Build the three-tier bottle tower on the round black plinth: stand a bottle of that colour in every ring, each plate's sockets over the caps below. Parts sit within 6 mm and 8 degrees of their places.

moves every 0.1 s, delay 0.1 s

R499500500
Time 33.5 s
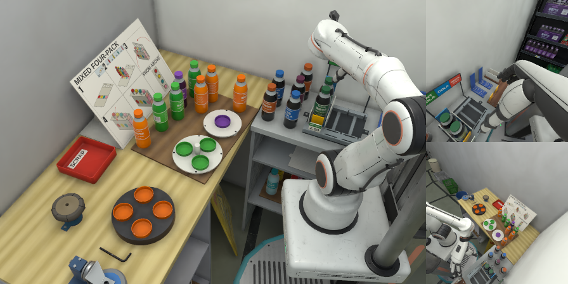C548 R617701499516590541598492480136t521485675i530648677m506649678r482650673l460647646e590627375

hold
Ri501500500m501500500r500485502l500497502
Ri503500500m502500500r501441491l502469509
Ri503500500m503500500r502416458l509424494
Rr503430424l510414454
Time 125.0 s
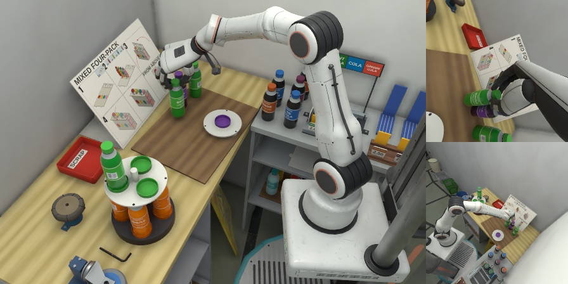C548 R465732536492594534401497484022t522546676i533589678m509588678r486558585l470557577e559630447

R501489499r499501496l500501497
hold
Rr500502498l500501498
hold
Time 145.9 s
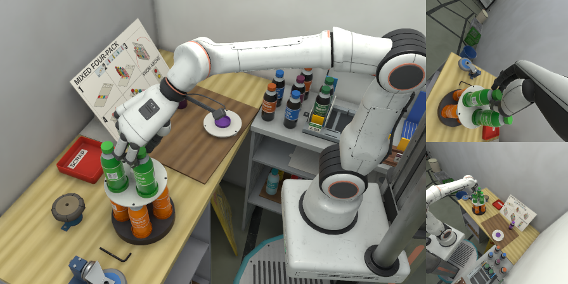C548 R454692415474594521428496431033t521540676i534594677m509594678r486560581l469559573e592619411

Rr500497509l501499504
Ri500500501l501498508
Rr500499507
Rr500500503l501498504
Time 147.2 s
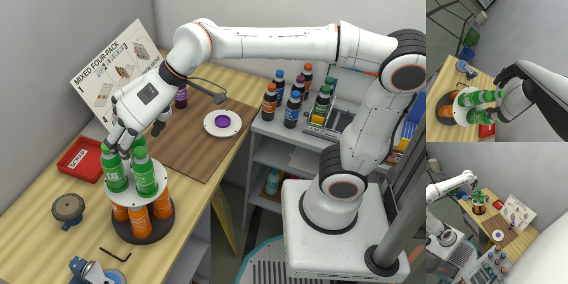C548 R456676417474594521428496431079t521516677i534616678m509617678r486557594l469556584e594619411

R517474536497503499500i500501500
R522493546497504498500
R524511549497505497500
R522521547497505497500
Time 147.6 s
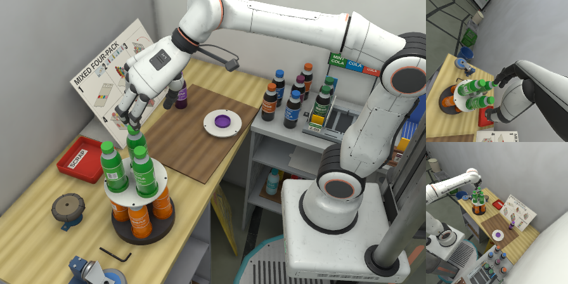C548 R464671434476595518425494434081t521515677i534617678m509617678r486557594l469556584e595620408

R522527546497505497500
R522528544498504497500
R522530544498504497500
R521530543497505497500
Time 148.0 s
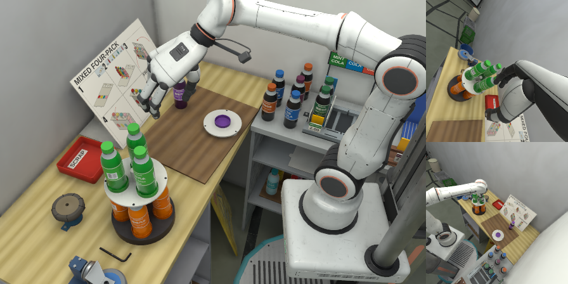C548 R473683453480597515421493439081t521515677i534617678m509617678r486557594l469556584e592619407

R521530544498505496500
R521529543498504496500
R522529543498504497500
R522529543498505497500
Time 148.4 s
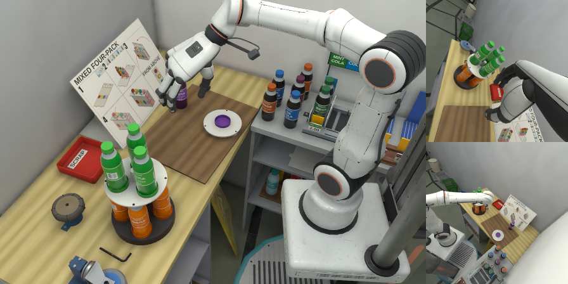C548 R483696472485598511417493445081t521515677i534617678m509617678r486557594l469556584e585619412

R522529544498505497500
R521530544497505497500
R521530544497505497500
R521529543498504497500
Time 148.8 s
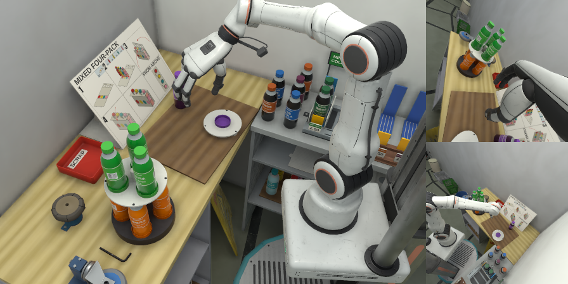C548 R492708491489599507413493451081t521515677i534617678m509617678r486557594l469556584e578620423

R521530542498504497500
R521531541498504497500
R520534540499505497500
R519536537499505498500
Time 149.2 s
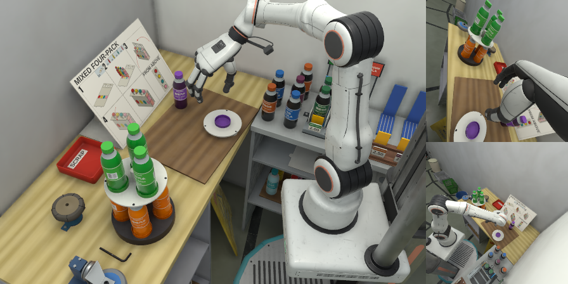C548 R501722509493600503410495457081t521515677i534617678m509617678r486557594l469556584e573623438

R517540533498504498500
R515544530498504497500
R511545522499504498500
R508543516500503498500
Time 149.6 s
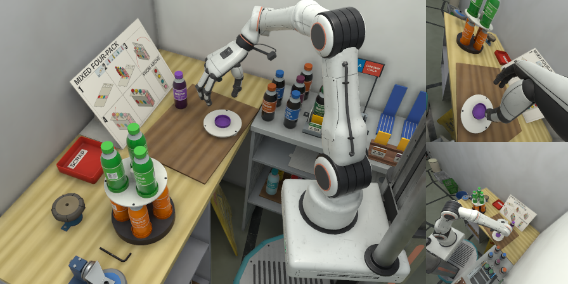C548 R507740522496600499407495463081t521515677i534617678m509617678r486557594l469556584e570630453

R505538510500502499500
R503530505
R502522501
R500515499
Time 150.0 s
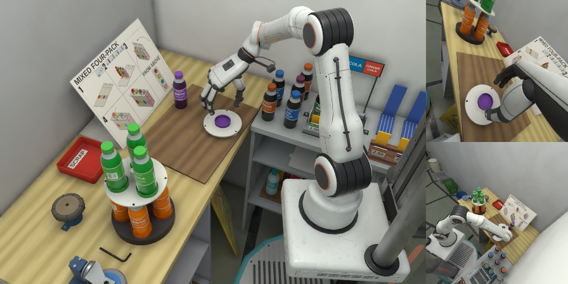C548 R509754525497600498407496464081t521515677i534617678m509617678r486557594l469556584e568635461

R500509498
R500506498
hold
R500500499
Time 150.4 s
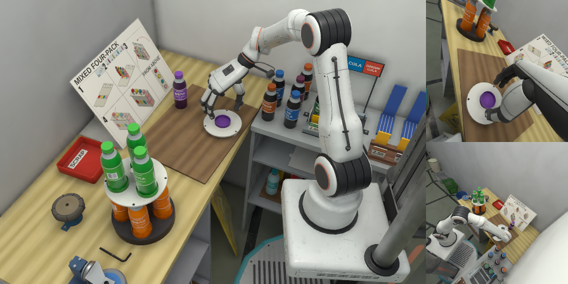C548 R509758525496600499407496464081t521515677i534617678m509617678r486557594l469556584e568636462

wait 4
R500499498
R500499497
hold
hold
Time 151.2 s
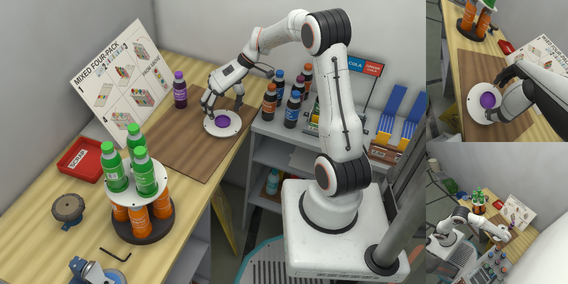C548 R509757524496600499407496464081t521515677i534617678m509617678r486557594l469556584e568636462

hold
R500503500t500501500m500499500l501500500
R501508500t500505500i500498500m500497500r500500498l501500499
R501515500t500502500m500498500r499500500l501500500
R501518500t500504500m500498500
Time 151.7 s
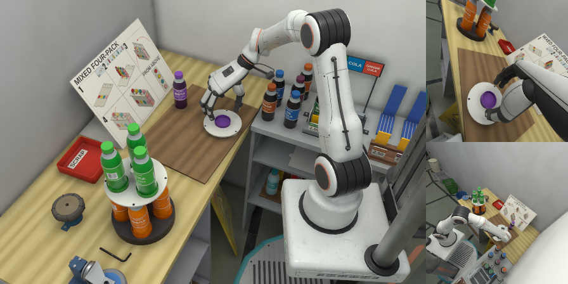C548 R509760525497600499407496464077t521518677i534616678m509615678r486557593l470556584e567637464

R501518500t500500499r500500501l500500501
R501515499
R500510499t500499500
R500507499
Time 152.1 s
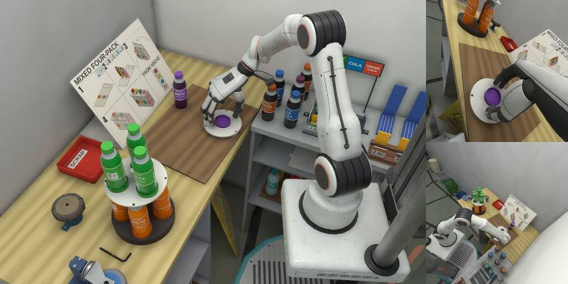C548 R509768525497600498407496464075t521519676i534615678m509614678r486557594l470556585e566640467

R500503499m500501500
hold
R500502498500500500500
Rt499503500i500497500m500497500
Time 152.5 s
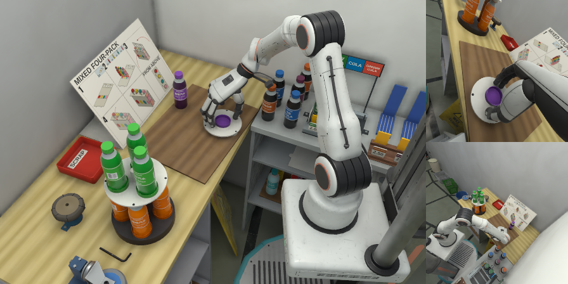C548 R509769525497600499407497464076t522518677i534615678m509615678r486557594l470556585e566640467

Rt500508500i500492500m500491500
Rt500512500i500488500m500488500
Rt500512500i500487500m500488500
Rt500511500i500500499m500501500
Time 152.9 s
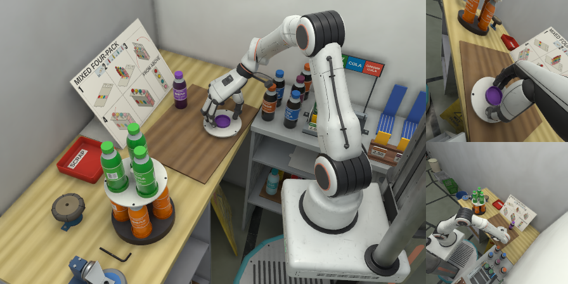C548 R509768525498600499407498465062t521524677i534607679m509608679r486557594l470556585e566640467

Rt500510500m500503499
Rt500502499i499494499m500496498r500500499
Rt500505499i499488499m500489498r500500496l500500497
Rt501511497i499485498m500486497l501500496
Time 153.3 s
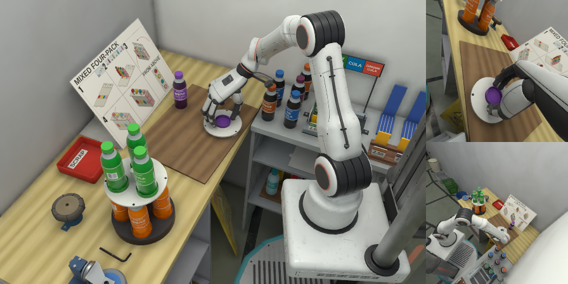C548 R509768525498600499407497465057t521527677i534605678m509606678r486557593l470556584e566640467

Rt501515498m500490498r500500496l501501496
Rt501516497i499491498r500500496l501501496
R501497499i499492499r500500496
R501491499m500493498r500501496l501501497
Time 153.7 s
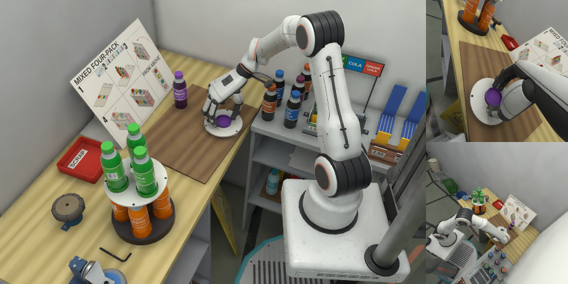C548 R509768525498600499407497464056t521526676i534603678m509604678r486557587l470557579e566640467

R501481500r500501496l500501497
R500476499
R500479499r499501496l500501497
R500486499
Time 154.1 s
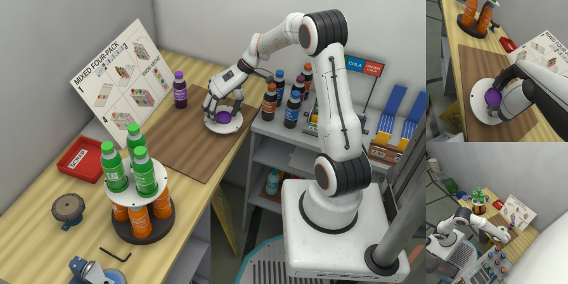C548 R509761525497600499407497465056t521527676i534603678m509604678r486558584l470558576e567637463

R500492500r499501497l500501497
hold
Rr500502498
hold
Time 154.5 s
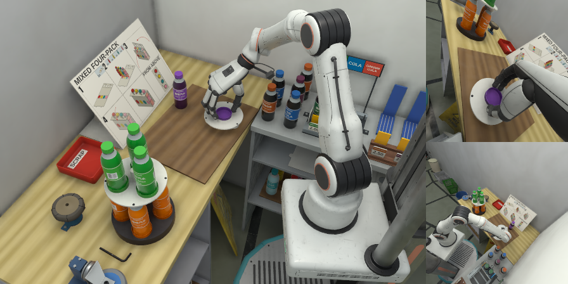C548 R509759525497600499407497464056t521527676i534603678m509604678r486560580l469559572e567636463

R500498499
R500493499
R500485498
R499473497
R498464495
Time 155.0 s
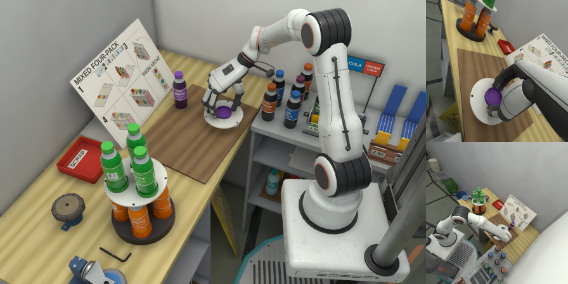C548 R509754525497600499407497465056t521527676i534603678m509604678r486560580l469559572e568634460

R496455492
R493450489
R489448484500499500500
R486449479
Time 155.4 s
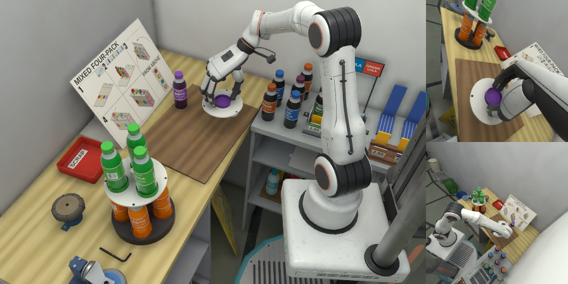C548 R507735521497600499407497464056t521527676i534603678m509604678r486560580l469559572e571628449

R484453473499499500500
R482457470
R479462467
R477464464
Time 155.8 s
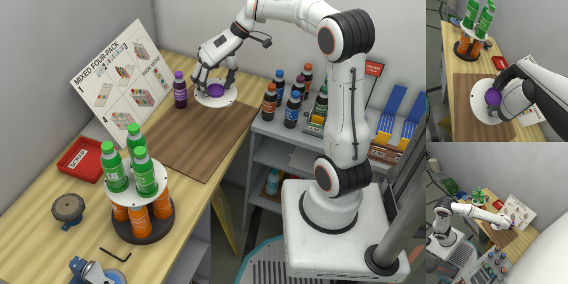C548 R499716509497600499407497463056t521527676i534603678m509604678r486560580l469559572e573623436

R476467461499499500500
R476470460
R475472461
R475471460
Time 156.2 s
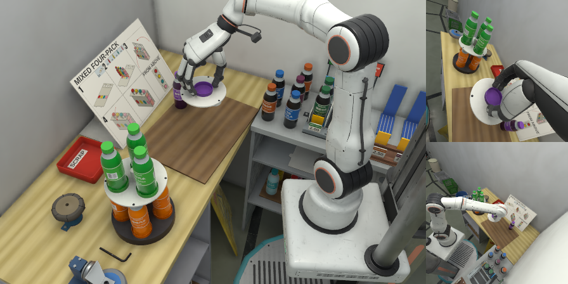C548 R489702493497600499407497463056t521527676i534603678m509604678r486560580l469559572e576620425

R475471461
R475470460499499501500t502516497r499501500
R475471461
R476471461
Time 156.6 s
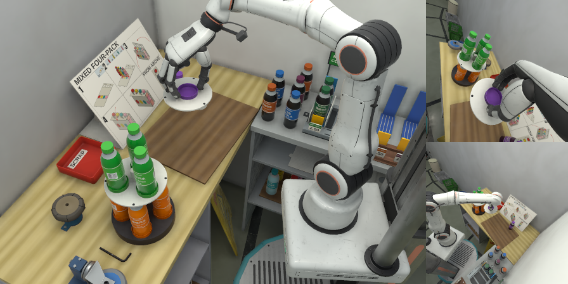C548 R478690475497600499408497462056t521527676i534603678m509604678r486560580l469559572e579619418

R476472461499499501500
R475471461
R475471461
R475470460
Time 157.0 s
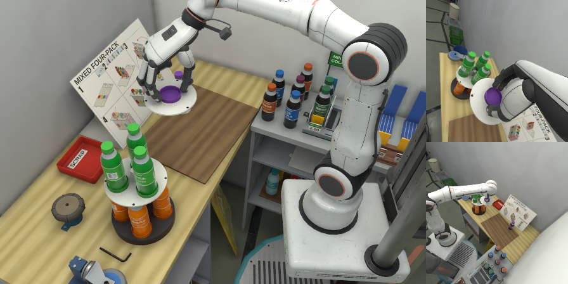C548 R467678458497600498408497461056t522527676i534603678m509604678r485561580l469559572e580619416

R476472461
R475474460499499501500
R474477458
R474483459
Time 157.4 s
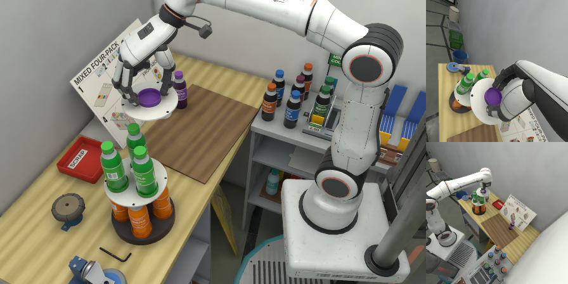C548 R454665438498600498408497461056t522527676i534603678m509604678r485561580l469559572e577619416

R475496460
R478509465
R486520477499499501500
R494524489
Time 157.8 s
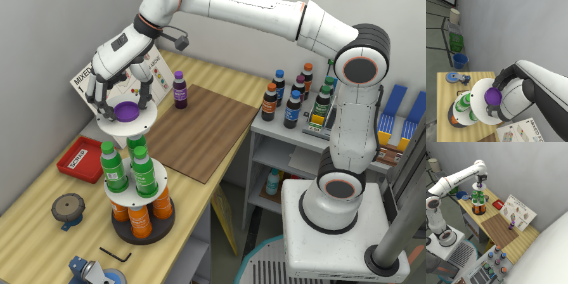C548 R445666424498600498408497460055t522527676i534603678m509604678r485561580l469559572e573620416

R499522497499500501500
R501515500
R501509501
R501505501
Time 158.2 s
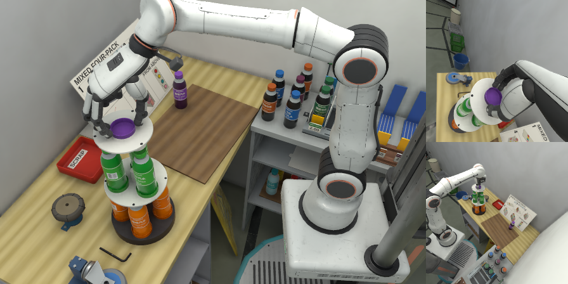C548 R444674422497600497408496460055t522527676i534603678m509604678r485561580l469559572e573620416

hold
hold
R501499501
hold
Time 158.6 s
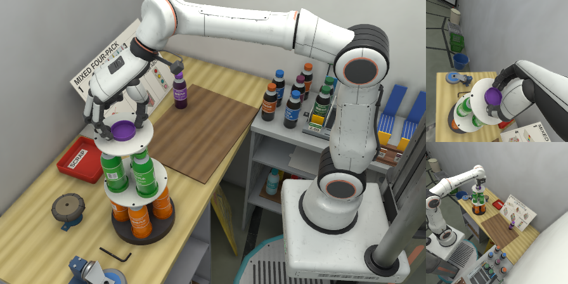C548 R444676423497600497408496460055t522527676i534603678m509604678r485561580l469559572e573620416

hold
hold
R502499501
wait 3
R502503501
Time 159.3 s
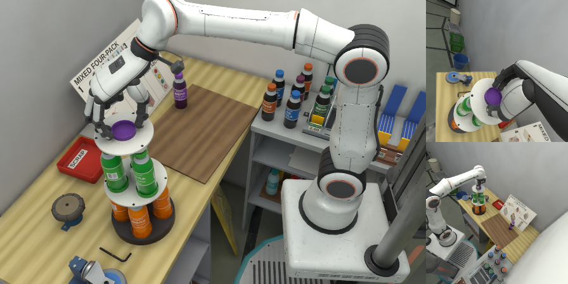C548 R444676423497600497408496460055t522527676i534603678m509604678r485561580l469559572e574620416

R503508501500499500500
R503511501
R501511500
R501509500
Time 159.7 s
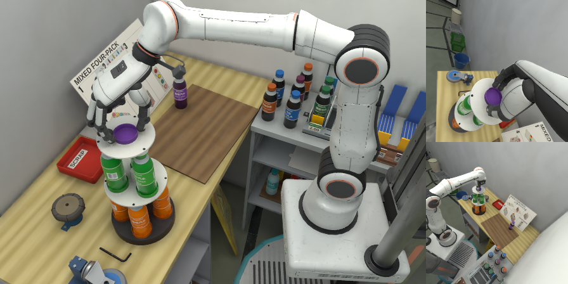C548 R445680423497600497409496459055t522527676i534603678m509604678r485561580l469559572e574620416

R501508500t500512498i499493499m500495499
R501503501500500501500t500504500i500498500m500498500
R501500500t500499500i500501500m500501500
Rt500499500i500501500m500501500
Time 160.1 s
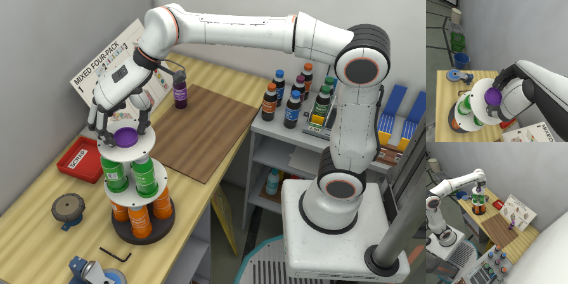C548 R445682423496600497409496459057t522526676i534604678m509604678r485561580l469559572e574619415

Rt500498500i500502500m500502500
Rt500498500i500503500m500502500
Rt500494500i500507500m500506500r500499502l500499502
Rt500493500i500507500m500507500r500498506l501497504
Rt500493501i499505500r500498505l501498507
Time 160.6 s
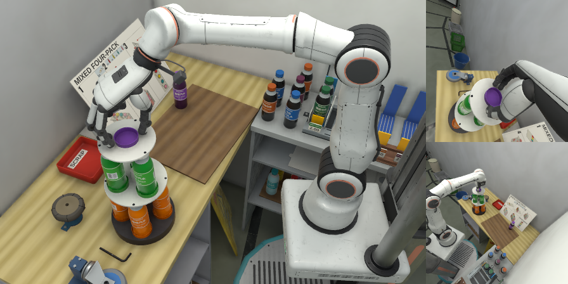C548 R445682423497600497409496459069t522521676i534611678m509611678r485559582l469557574e574619415

Rt500494501r500498509l501499505
Rl501500503
Rr500499507l501500502
Rr500500503l500500502
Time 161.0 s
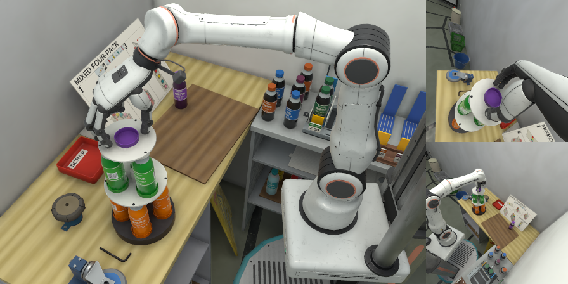C548 R445682423497600497409496459075t522516677i533613678m509613678r486557591l469556580e574620415

Rt499499500r500500502l500500502
Rt499500500r500500501l500500502
R501499501t499496499i500504500m500504500l501500502
R501494501t500495499i500505500l501500502
R501486501t500502500i500496500m500496500l501499502
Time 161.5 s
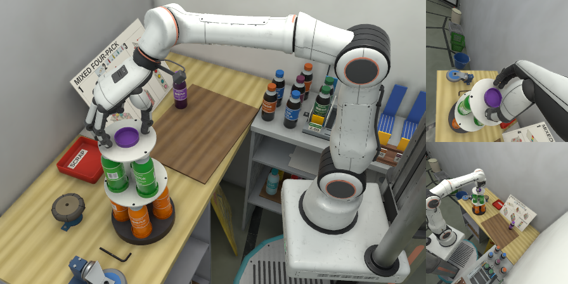C548 R445682423497600497409496459082t521513676i534616678m509616678r486557594l469556583e574620415

R502474503t500511500i500488500m500488500
R503467509t500514501m500487500
R505471525t500512500i500495500m500494500
R508481541501501500500t501500500i500498500
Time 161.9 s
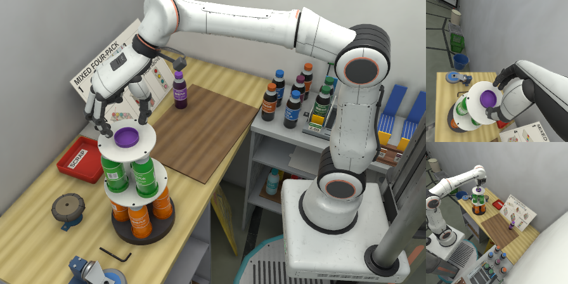C548 R445671426496600497409495459059t521524677i534605678m509604678r486557594l470555584e573620416

R509494550503503500500t501504499i500494499m500496499r500500498l500500499
R510504552504504501500t500503500i500497500m500499500r501500500l501500500
R511512552505504501500i500499500m500499500r500500501
R511516552505504501500t500503500i500499500m500499500r500500501
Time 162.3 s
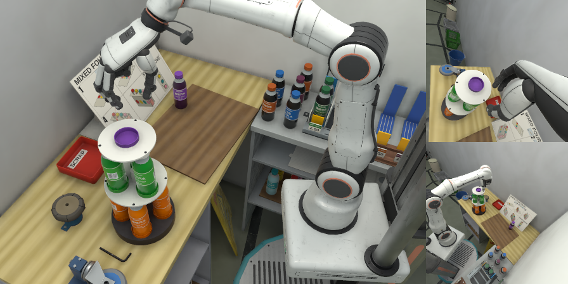C548 R449670450495600502407496464051t522530677i534601678m509602678r486557594l470555584e573620419

R510518550505504500500t500501500i500501500m499500500
R510518550505505500500
R510518551505505501500m500501500
R510517550506504501500
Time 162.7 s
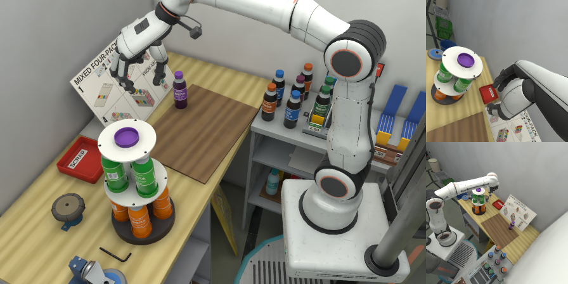C548 R453677470494600508405497469050t522530677i534602678m508602678r486557594l470555584e571620422

R511519550506504501500
R510518549505504501500
R510518549505504501500
R510518550506504501500
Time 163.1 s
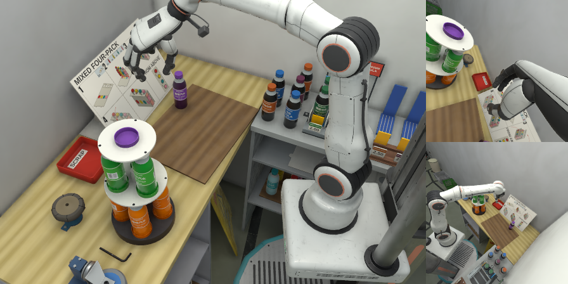C548 R457685492493599515403497474051t522530677i534602678m509602678r486557594l470555584e568622428

R510518550506504501500
R510517549505504501500
R510518550505505501500
R510519549506505501500
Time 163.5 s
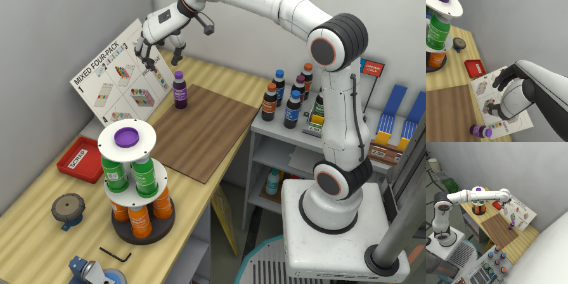C548 R461693514493597521402498480051t522530677i534602678m509602678r486557594l470555584e564624436

R510520548506504501500
R509522547506504501500
R508526546505504501500
R508530541505504501500
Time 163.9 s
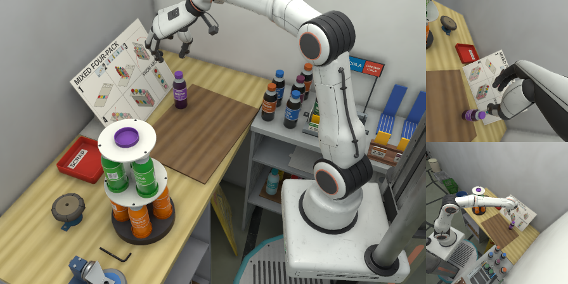C548 R465703536494596529401498486051t522530677i534602678m509602678r486557594l470555584e561629446

R507533534505504501500
R506535527505503501500
R504533518504502501500
R502528509
